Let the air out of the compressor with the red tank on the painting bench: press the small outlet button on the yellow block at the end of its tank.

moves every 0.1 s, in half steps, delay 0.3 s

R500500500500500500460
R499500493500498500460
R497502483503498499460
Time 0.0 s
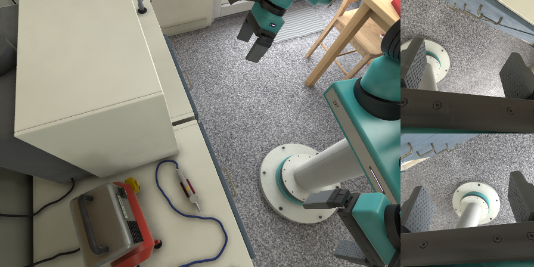C566 R532609364465591479488518598094 L558609250458590506447470579094

R490504465505494498460
R486506445507490499460
R481508427512490499460
R475510416513488500460
R468514406514488502460
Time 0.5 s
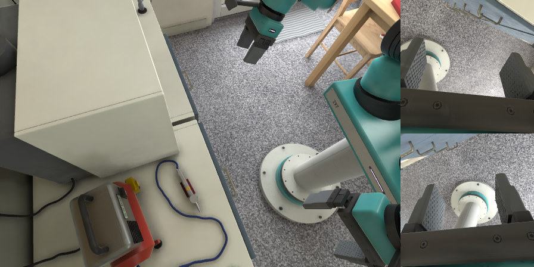C566 R530610357467592480484515598055 L558609250458590506447470579094

R464516402514490504463
R462516401515492507500
R459516402513492510500
R455518402512494512500
R451520405511498514500
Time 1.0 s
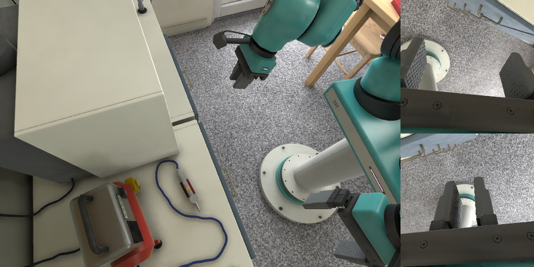C566 R523613334467594489475503597015 L558609250458590506447470579094

R447522405509500515500
R443524410507500519500
R438528414504502520500
R434530419503504521500
R426534426501506522500
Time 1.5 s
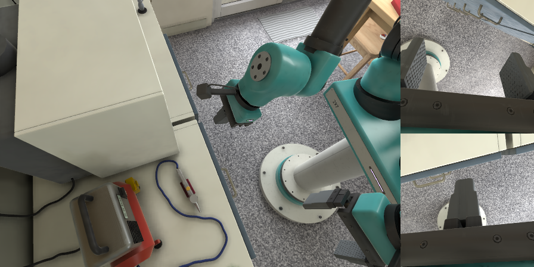C566 R508619305454589499473488595000 L558609250458590506447470579094

R422536435498508523500
R416540444498512523500
R413542455497512525500
R417542470495512524500
R422540484494512523500
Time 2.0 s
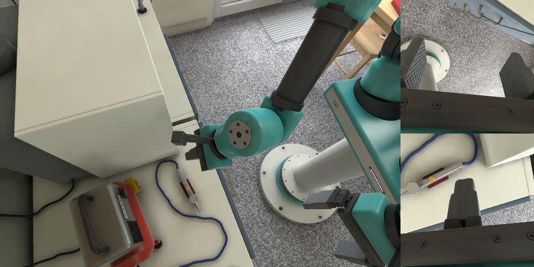C566 R491627287439579502481482597000 L558609250458590506447470579094

R431534492493512519500
R441530499494510517500
R456522504496508514500
R472514507497504507500
R485506504498502504500
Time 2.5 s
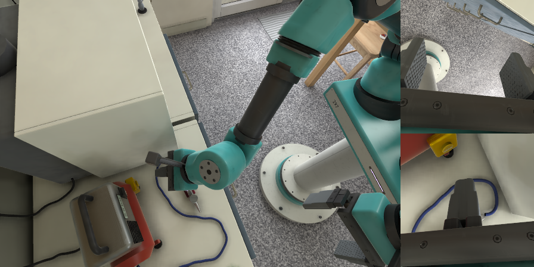C566 R469639280424565507497485599000 L558609250458590506447470579094

R494500504
hold
hold
R499502502
R496508498
R495514497
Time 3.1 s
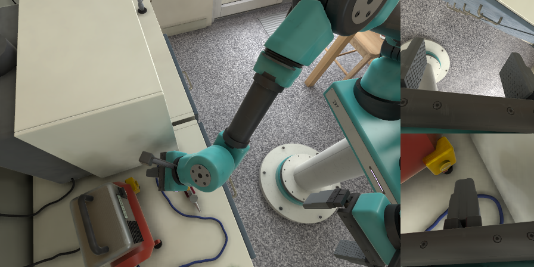C566 R465640281422562508499486599000 L558609250458590506447470579094

R494520495
R490522493499500502500
R484520491
R480516491
R481512489
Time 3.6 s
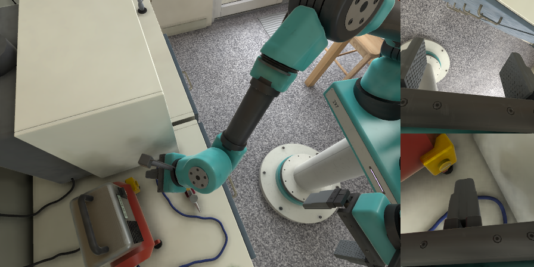C566 R464644280422562508499486599000 L558609250458590506447470579094

R481506489
R483502490
R486500491
R492500494
R495502497
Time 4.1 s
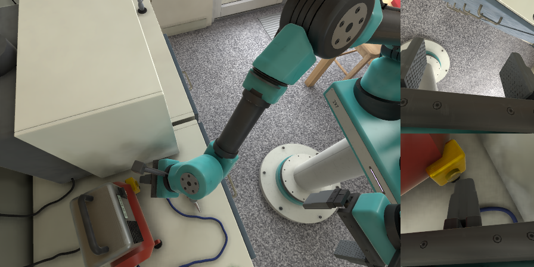C566 R459647277422561508499486599000 L558609250458590506447470579094

R495502497
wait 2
R508498502501500498500
R522492506502498496540
R538476509503494495540
R550462510503494493540
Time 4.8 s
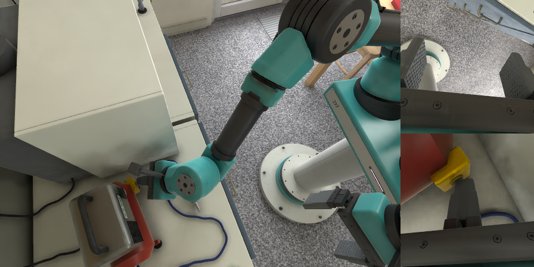C566 R457647277421561508500486599000 L558609250458590506447470579094

R557450506503492495540
R557446500503492497540
R554440497503492499540
R553440496501492498540
R548442496500494500540
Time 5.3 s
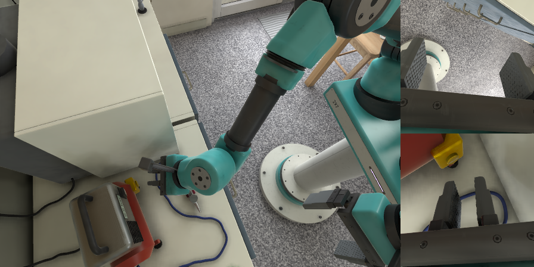C566 R469638278424564505493484598030 L558609250458590506447470579094

R545444492500494500540
R531458495500496500533
R520470496
R510488498500498500500
hold
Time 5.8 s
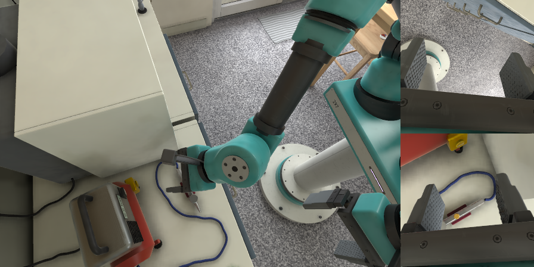C566 R483622277423564501487483598075 L558609250458590506447470579094

hold
R500500500
hold
hold
hold
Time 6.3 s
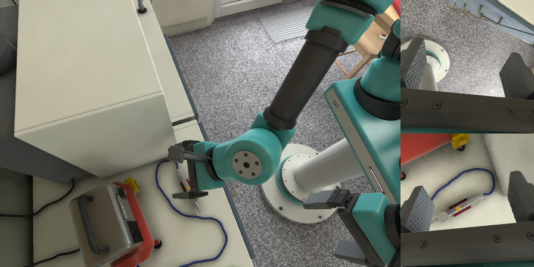C566 R485620277423564500486483598094 L558609250458590506447470579094

hold
hold
hold
hold
hold
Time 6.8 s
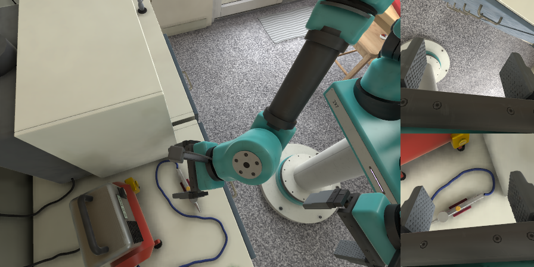C566 R485620277423564500486483598094 L558609250458590506447470579094

hold
hold
hold
hold
hold
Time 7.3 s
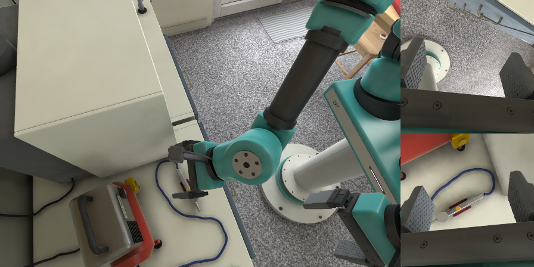C566 R485620277423564500486483598094 L558609250458590506447470579094

done
